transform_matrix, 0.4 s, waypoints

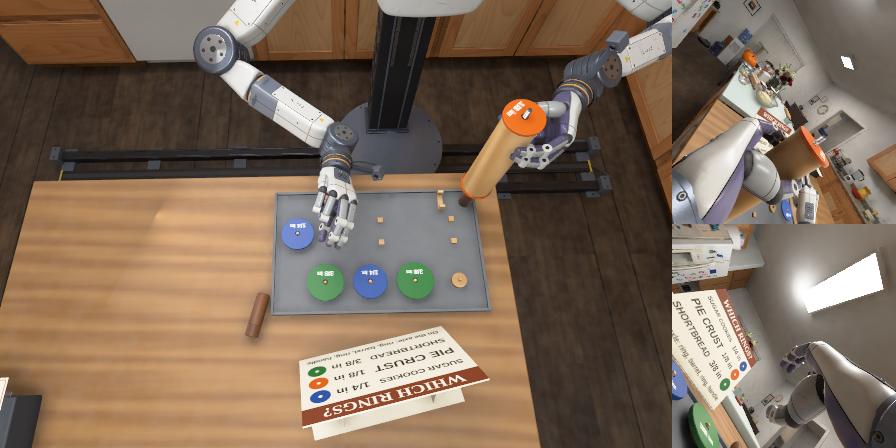R 667 -253 138, 88 -38 -30, 43 32 85, 59, tips 15 11 125, 23 86 125, 6 85 125, -10 40 65, -21 39 59. L 548 63 286, 16 -99 0, -99 -16 0, 52, tips 16 -14 124, 24 -81 125, 7 -81 125, -10 -42 56, -22 -41 51. Base. Camera 920 -243 880, -35 1 -94, 3 100 0
right matrix: 0.221 0.429 0.876 0.667 0.870 0.319 -0.376 -0.253 -0.441 0.845 -0.302 0.138; gripper: 0.059; thumb: 0.015 0.011 0.125; index: 0.023 0.086 0.125; middle: 0.006 0.085 0.125; ring: -0.010 0.040 0.065; little: -0.021 0.039 0.059
left matrix: -0.001 -0.987 0.162 0.548 -0.001 -0.162 -0.987 0.063 1.000 -0.001 -0.001 0.286; gripper: 0.052; thumb: 0.016 -0.014 0.124; index: 0.024 -0.081 0.125; middle: 0.007 -0.081 0.125; ring: -0.010 -0.042 0.056; little: -0.022 -0.041 0.051
base: 0.000 0.000 0.000

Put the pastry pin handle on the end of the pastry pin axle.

right matrix: 0.434 0.469 0.769 0.712 0.896 -0.133 -0.424 -0.314 -0.097 0.873 -0.478 0.119; gripper: 0.056; thumb: 0.015 0.012 0.124; index: 0.024 0.082 0.125; middle: 0.006 0.083 0.125; little: -0.021 0.039 0.060
left matrix: 0.003 -0.987 0.163 0.548 -0.001 -0.163 -0.987 0.063 1.000 0.003 -0.002 0.284; gripper: 0.038; thumb: 0.018 -0.054 0.112; index: 0.022 -0.061 0.121; middle: 0.006 -0.060 0.119; ring: -0.011 -0.042 0.056; little: -0.022 -0.042 0.051
